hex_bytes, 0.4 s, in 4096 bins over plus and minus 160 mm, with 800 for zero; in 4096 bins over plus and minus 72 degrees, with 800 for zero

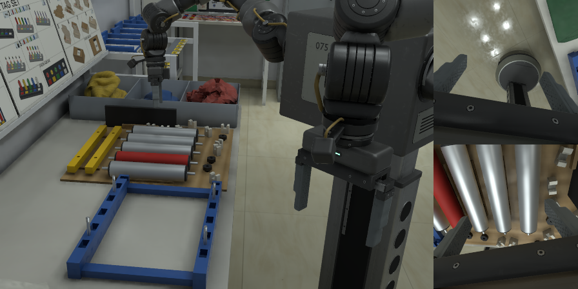R -184 530 1599, 7 98 -19, -3 19 98, 110. L 178 358 591, 0 100 0, -68 0 73, 110. Base. Camera 691, 1 39 92, 100 -3 0

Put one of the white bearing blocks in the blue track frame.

776AF36DA72485184E000800800800800800800000800800800
